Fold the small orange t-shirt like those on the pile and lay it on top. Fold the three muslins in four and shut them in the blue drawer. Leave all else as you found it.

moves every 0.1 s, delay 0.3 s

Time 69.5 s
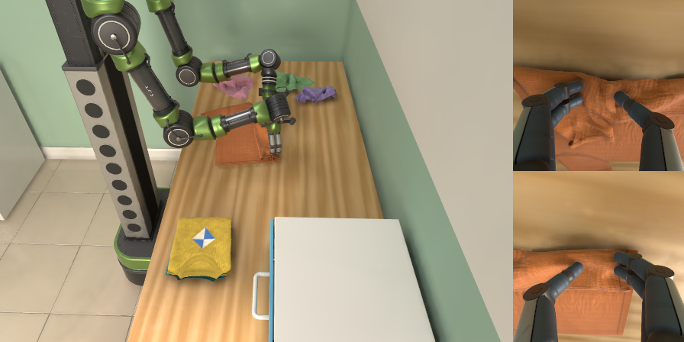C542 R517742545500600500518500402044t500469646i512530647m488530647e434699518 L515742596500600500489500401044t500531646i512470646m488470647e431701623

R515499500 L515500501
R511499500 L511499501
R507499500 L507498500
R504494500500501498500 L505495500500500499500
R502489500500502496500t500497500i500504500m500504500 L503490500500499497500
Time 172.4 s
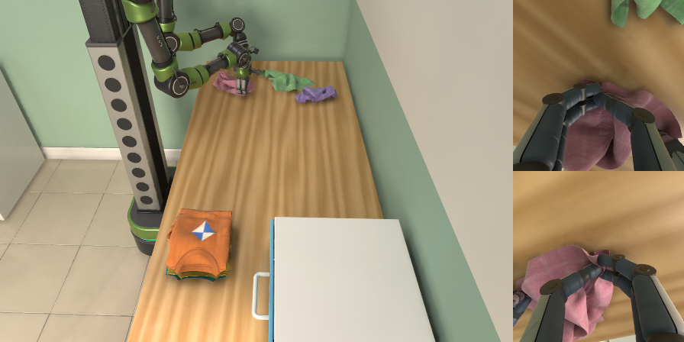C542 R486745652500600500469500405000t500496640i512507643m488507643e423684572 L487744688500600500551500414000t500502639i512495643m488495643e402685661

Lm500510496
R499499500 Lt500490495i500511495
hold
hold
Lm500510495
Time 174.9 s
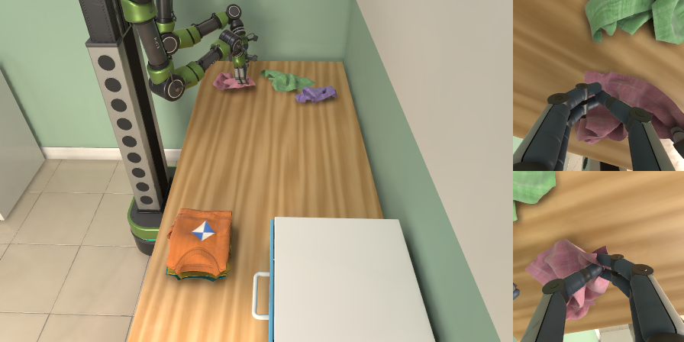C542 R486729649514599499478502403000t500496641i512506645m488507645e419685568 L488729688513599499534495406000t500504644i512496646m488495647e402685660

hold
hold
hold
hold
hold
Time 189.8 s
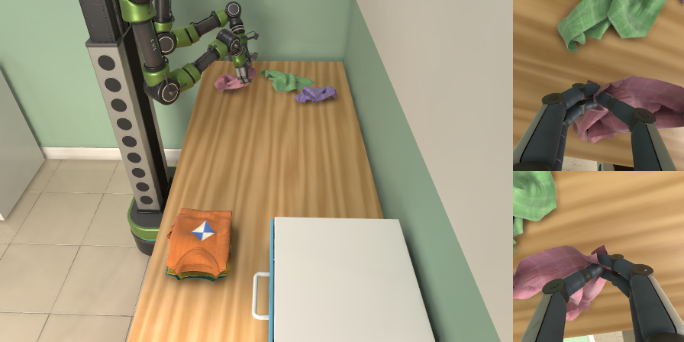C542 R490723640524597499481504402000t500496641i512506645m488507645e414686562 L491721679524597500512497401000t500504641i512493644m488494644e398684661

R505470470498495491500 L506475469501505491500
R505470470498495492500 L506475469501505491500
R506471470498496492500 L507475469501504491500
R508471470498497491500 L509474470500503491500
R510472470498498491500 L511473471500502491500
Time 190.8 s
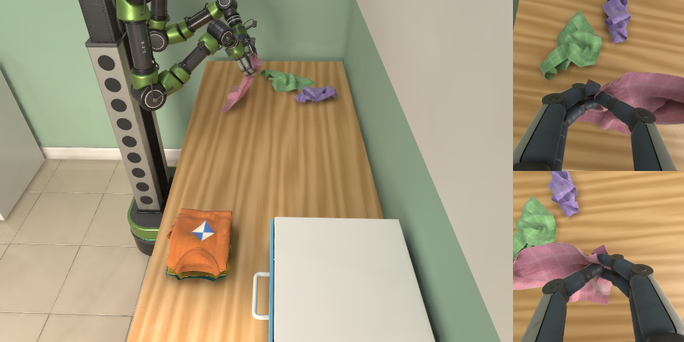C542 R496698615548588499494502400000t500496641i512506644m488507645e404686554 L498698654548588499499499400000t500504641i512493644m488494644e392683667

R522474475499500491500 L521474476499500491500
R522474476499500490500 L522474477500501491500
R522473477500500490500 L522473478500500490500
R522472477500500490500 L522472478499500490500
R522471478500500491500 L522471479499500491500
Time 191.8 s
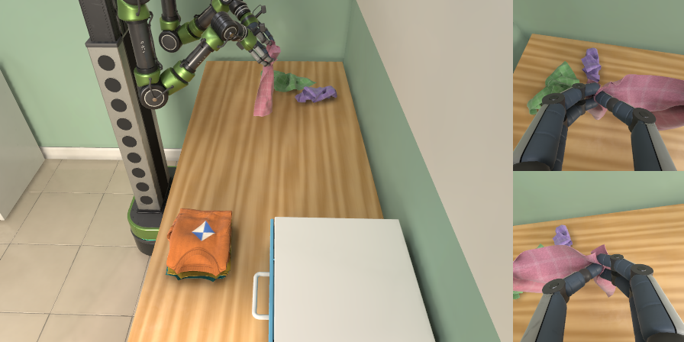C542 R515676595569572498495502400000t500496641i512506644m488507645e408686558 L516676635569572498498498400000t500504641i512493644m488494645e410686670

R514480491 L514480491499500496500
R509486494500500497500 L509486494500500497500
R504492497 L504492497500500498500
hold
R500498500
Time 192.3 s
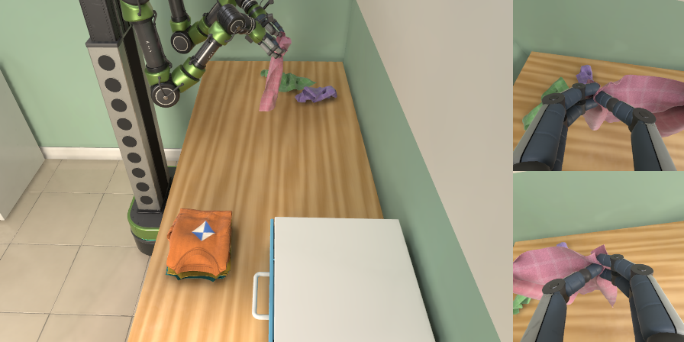C542 R524665589574567497494502400000t500496641i512506644m488507645e419686560 L525665629574567497498498400000t500504641i512493644m488494645e423686666

hold
hold
hold
hold
hold
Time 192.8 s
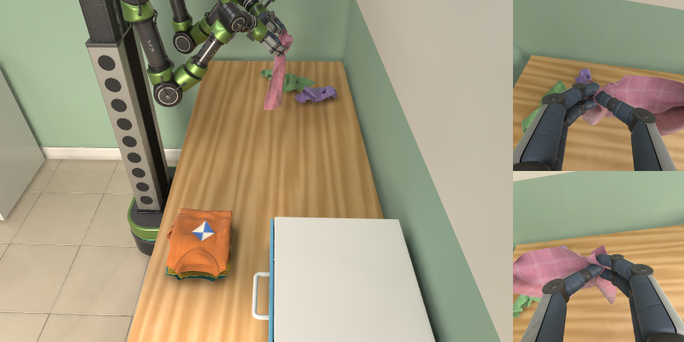C542 R525663588575566497494503400000t500496641i512506644m488507645e421686560 L527663628575566497498498400000t500504641i512493644m488494645e425686666

L499500501
R498499501
hold
hold
R499500500
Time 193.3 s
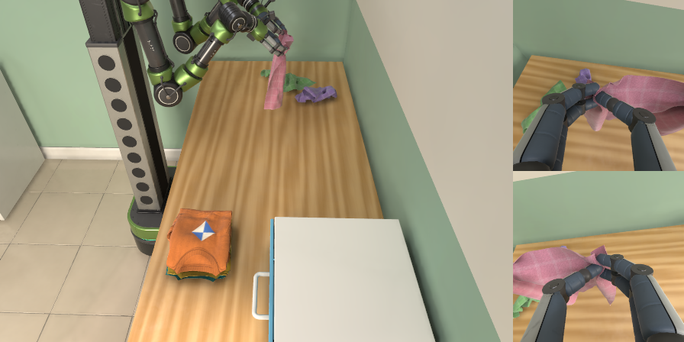C542 R525663588575566497494503400000t500496641i512506644m488507645e421686560 L527663628575566497498498400000t500504641i512493644m488494645e425686666

hold
L498499500
hold
hold
hold
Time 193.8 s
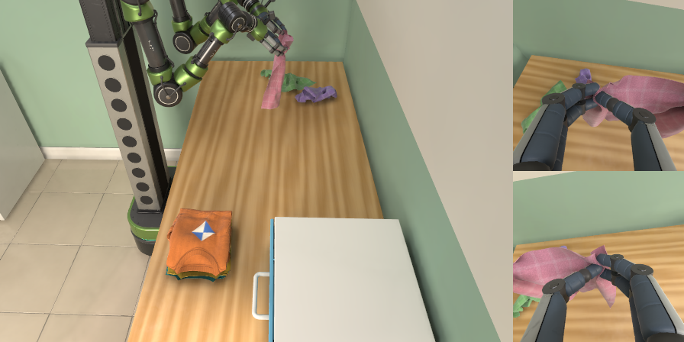C542 R525663588575566497494503400000t500496641i512506644m488507645e421686560 L527663628575566497498498400000t500504641i512493644m488494645e425686666

hold
hold
hold
hold
hold
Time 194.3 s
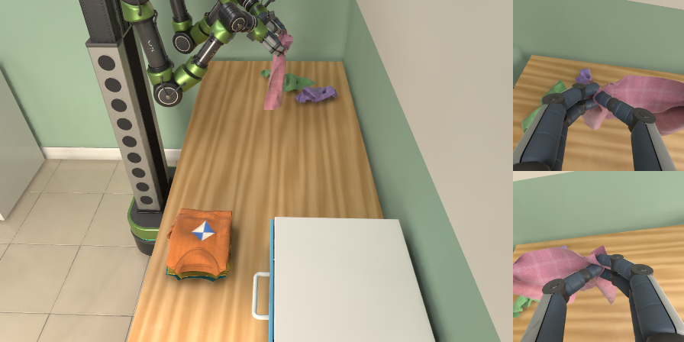C542 R525663588575566497494503400000t500496641i512506644m488507645e420686560 L527663628575566497498498400000t500504641i512493644m488494645e425686666

hold
hold
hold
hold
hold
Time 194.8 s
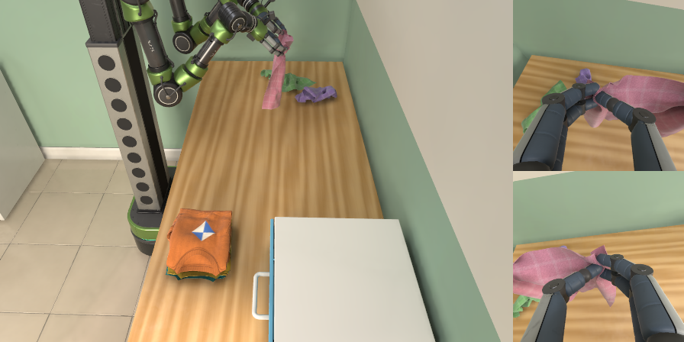C542 R525663588575566497494503400000t500496641i512506644m488507645e420686560 L527663628575566497498498400000t500504641i512493644m488494645e425686666

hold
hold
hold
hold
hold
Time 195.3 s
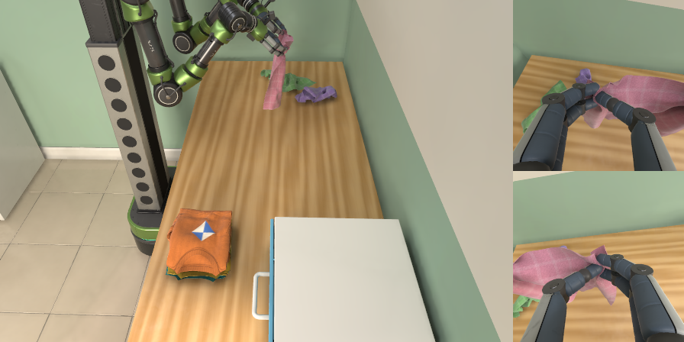C542 R525663588575566497494503400000t500496641i512506644m488507645e420686560 L527663628575566497498498400000t500504641i512493644m488494645e425686666

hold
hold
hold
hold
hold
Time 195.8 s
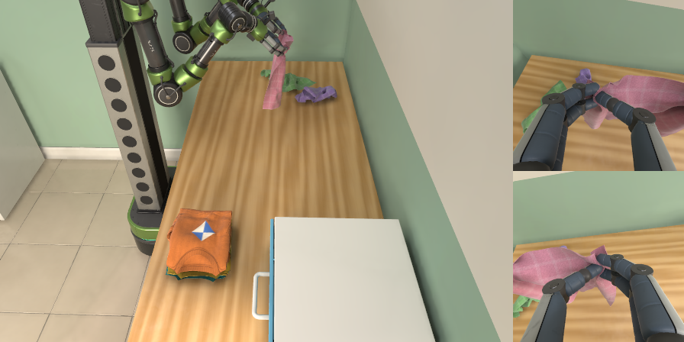C542 R525663588575566497494503400000t500496641i512506644m488507645e420686560 L527663628575566497498498400000t500504641i512493644m488494645e425686666

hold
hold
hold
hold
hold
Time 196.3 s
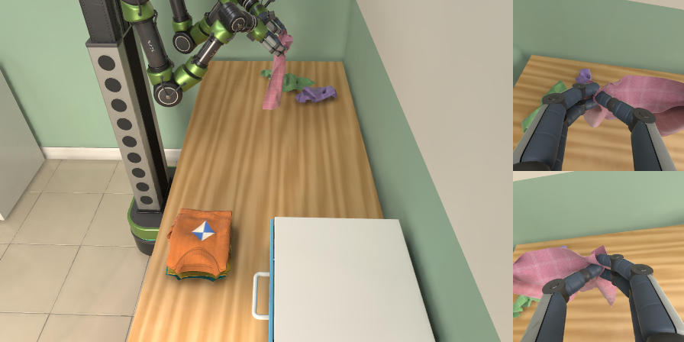C542 R525663588575566497494503400000t500496641i512506644m488507645e420686560 L527663628575566497498498400000t500504641i512493644m488494645e425686666

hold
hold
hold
B500495500
B500488500
B500480500
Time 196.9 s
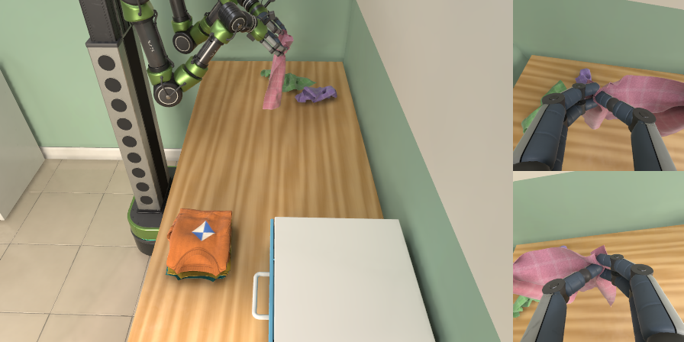C542 R525663588575566497494503400000t500496641i512506644m488507645e420686560 L527663628575566497498498400000t500504641i512493644m488494645e425686666

L499499496 B500472500
B500464500
B500457500
B500451500
B500446500
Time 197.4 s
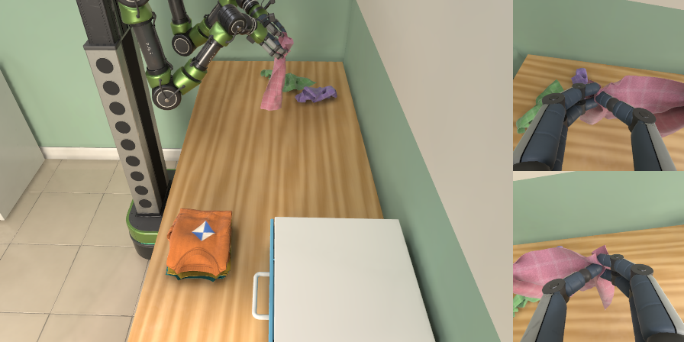C542 R525663581575566497494502400000t500496641i512506644m488507645e420686552 L526663621575566497498497400000t500504641i512493644m488494645e424686658

B500442500
B500438500
B500434500
B501432501
B501431501
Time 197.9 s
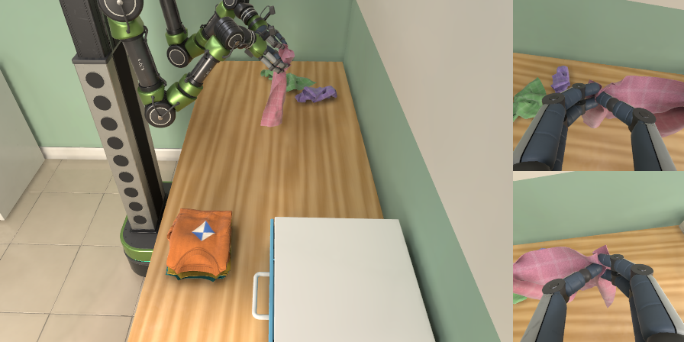C542 R524663553575566497494502400000t500496641i512506644m488507645e419686525 L525663593575566497498498400000t500504641i512493644m488494645e423686631

B500430500
B500431500
B500433500
B500436500
B500440500
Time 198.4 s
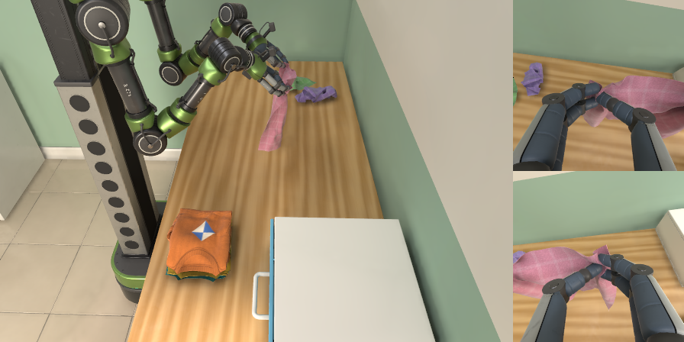C542 R523663516575566497494503400000t500496641i512506644m488507645e418686488 L524663556575566497498498400000t500504641i512493644m488494645e422686594

B500445500
B500449500
B500455500
B500462500
B500469500
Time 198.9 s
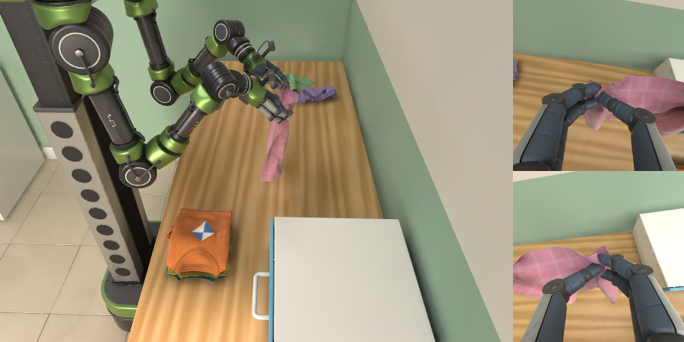C542 R521663482575566498494503400000t500496641i512506644m488507645e416686454 L523663522575566497498498400000t500504641i512493644m488494645e421686560

B500476500
B500485500
B500493500
hold
hold
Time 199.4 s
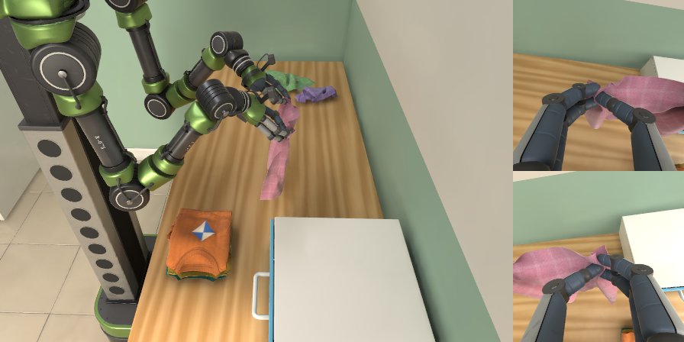C542 R520663462575566498494503400000t500496641i512506644m488507645e416686434 L522663502575566497498498400000t500504641i512493644m488494645e420686540

hold
hold
hold
hold
hold
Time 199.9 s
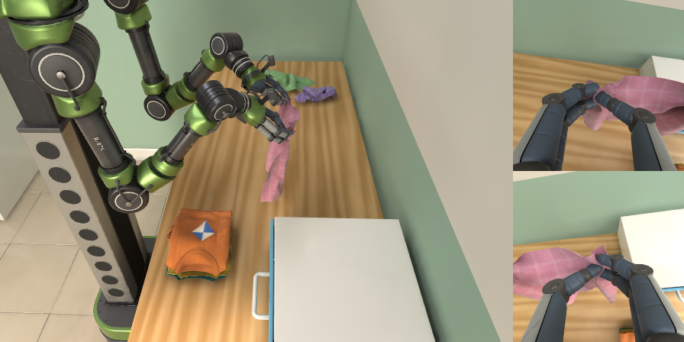C542 R520663461575566497494502400000t500496641i512506644m488507645e416686433 L522663501575566497498498400000t500504641i512493644m488494645e420686538

hold
hold
hold
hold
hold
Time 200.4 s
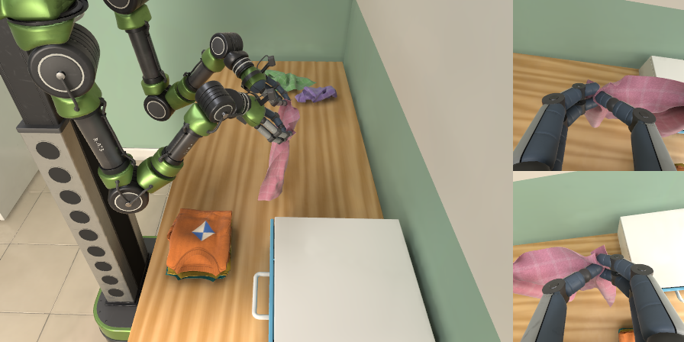C542 R520663461575566497494503400000t500496641i512506644m488506645e416686433 L522663501575566497498498400000t500504641i512493644m488494645e420686538

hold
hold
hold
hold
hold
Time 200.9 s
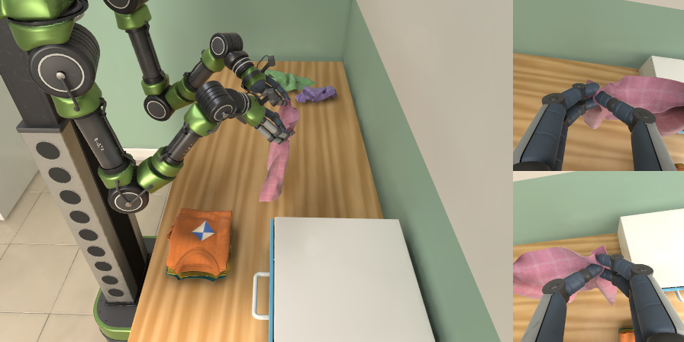C542 R520663461575566497494503400000t500496641i512506644m488506645e416686433 L522663501575566497498498400000t500504641i512493644m488494645e420686538

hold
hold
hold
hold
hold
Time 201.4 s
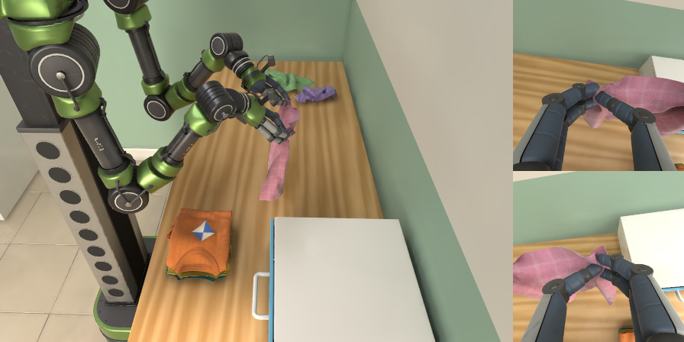C542 R520663461575566497494503400000t500496641i512506644m488506645e416686433 L522663501575566497498498400000t500504641i512493644m488494645e420686538

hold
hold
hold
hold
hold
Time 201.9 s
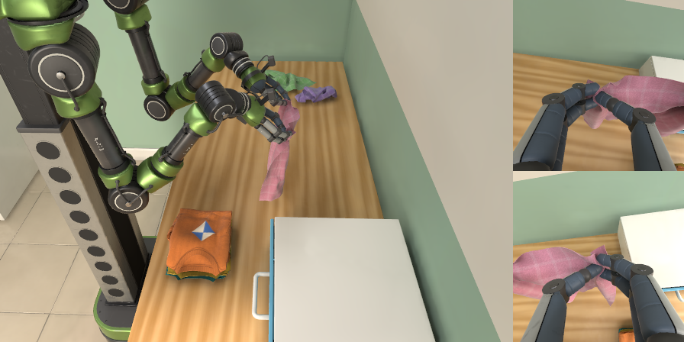C542 R520663461575566497494503400000t500496641i512506644m488506645e416686433 L522663501575566497498498400000t500504641i512493644m488494645e420686538

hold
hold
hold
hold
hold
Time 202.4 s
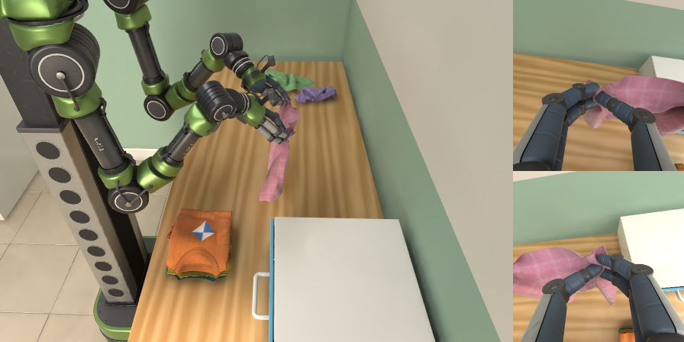C542 R520663461575566497494503400000t500496641i512506644m488506645e416686433 L522663501575566497498498400000t500504641i512493644m488494645e420686538

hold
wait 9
R500500501499499499500 L500501501501501499500
R502502502498499499500 L502502502502501499500
R505505503496497498500 L505505504504503498500
R507508505494496497500 L507507506506504497500
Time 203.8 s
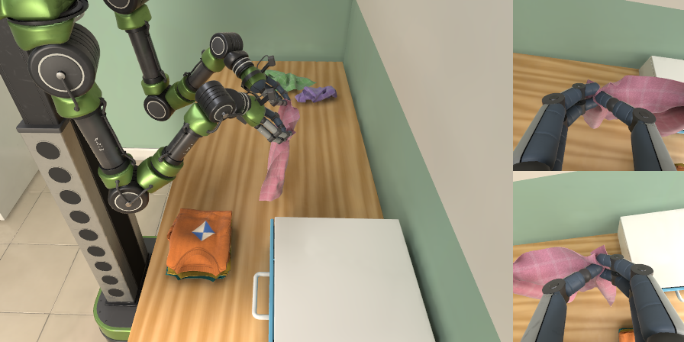C542 R520663461575566497494503400000t500496641i512506644m488506645e416686433 L522663501575566497498498400000t500504641i512493644m488494645e420686538

R510510506492494496500 L510510508508506495500
R512512507490493495500 L512512509509507494500
R513512508489492495500 L514513510510507494500
R514513508489492494500 L514513510510507494500
R514513508490493494500 L514513510510507494500
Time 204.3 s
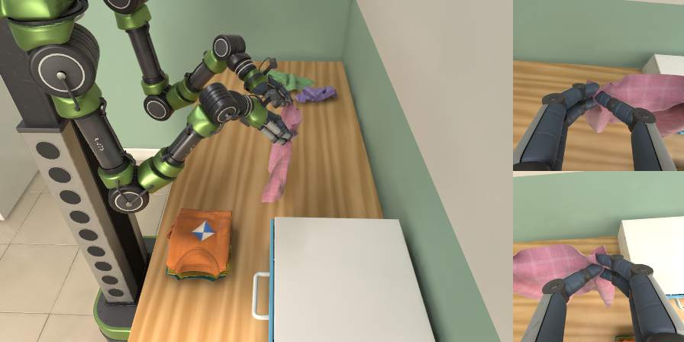C542 R523666462577563497499496400000t500496641i512506644m488507645e416686433 L524665503577563498494504400000t500504641i512493644m488494645e419686539

R514514508490493494500 L514513510510508494500
R513513508489493495500 L514513510511508494500
R513513508489492495500 L514513510511507494500
R513512507490493495500 L513512510510507495500
R511511506492494496500 L511511509508506495500
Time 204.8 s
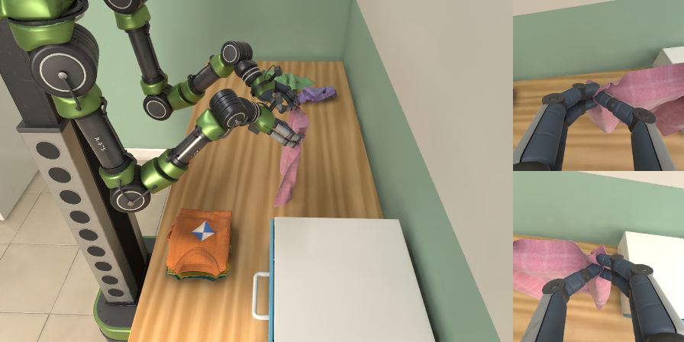C542 R529671465582557496508481402000t500496641i512506644m488507645e416686433 L531671507582557498484519403000t500504641i512493644m488494645e419686539

R508508505494495496500 L508508507506505496500
R505505503495497497500 L505505504505503497500
R502502502497498499500 L502502502
hold
hold
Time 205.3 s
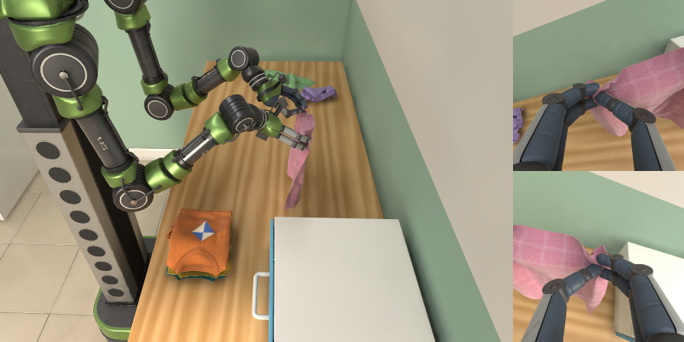C542 R535676468586551497516467407000t500496641i512505644m488507645e418685434 L537676511586551497477533408000t500504641i512493644m488494645e419686540

hold
hold
hold
hold
hold
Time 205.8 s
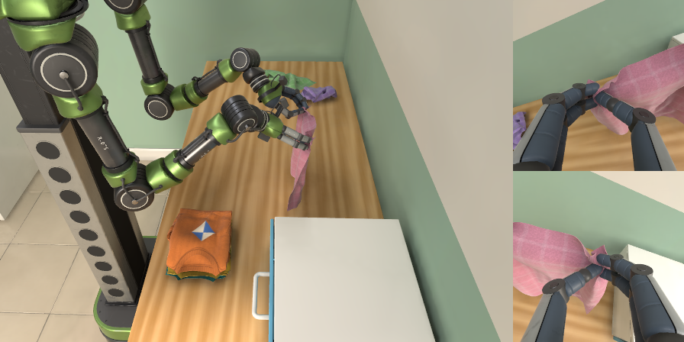C542 R536677469587550497517465408000t500496641i512505644m488506645e418685434 L537677511587550497476536410000t500504641i512493644m488494645e419686540

hold
hold
hold
hold
hold
